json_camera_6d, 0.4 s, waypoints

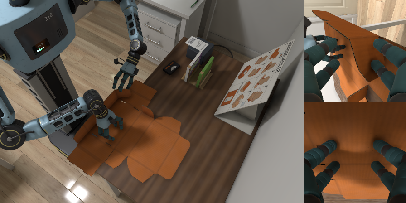R -179 139 1039, 24 65 72, 53 -71 47, 50, tips 18 -33 131, 19 33 131, -19 33 131, -19 -33 131. L -158 -66 1113, -41 91 9, 26 3 97, 50, tips 19 33 131, 19 -33 132, -19 -33 131, -19 33 131. Base. Camera 1776, 1 -54 -84
{"right": {"position": [-0.179, 0.139, 1.039], "rotation": [-0.813, -0.266, 0.519, 0.529, -0.710, 0.465], "gripper": 0.050, "thumb": [0.018, -0.033, 0.131], "index": [0.019, 0.033, 0.131], "middle": [-0.019, 0.033, 0.131], "ring": [-0.019, -0.033, 0.131]}, "left": {"position": [-0.158, -0.066, 1.113], "rotation": [-0.875, -0.416, 0.247, 0.261, 0.025, 0.965], "gripper": 0.050, "thumb": [0.019, 0.033, 0.131], "index": [0.019, -0.033, 0.132], "middle": [-0.019, -0.033, 0.131], "ring": [-0.019, 0.033, 0.131]}, "base": [0.000, 0.000, 0.000]}

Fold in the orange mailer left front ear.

{"right": {"position": [-0.180, 0.144, 1.047], "rotation": [-0.812, -0.256, 0.525, 0.527, -0.709, 0.469], "gripper": 0.053, "thumb": [0.019, -0.035, 0.132], "index": [0.019, 0.035, 0.131], "middle": [-0.019, 0.034, 0.132], "ring": [-0.019, -0.033, 0.131]}, "left": {"position": [-0.167, -0.026, 1.087], "rotation": [-0.867, -0.424, 0.261, 0.276, 0.028, 0.961], "gripper": 0.051, "thumb": [0.019, 0.033, 0.131], "index": [0.019, -0.034, 0.131], "middle": [-0.019, -0.033, 0.132], "ring": [-0.019, 0.033, 0.131]}, "base": [0.000, 0.000, 0.000]}
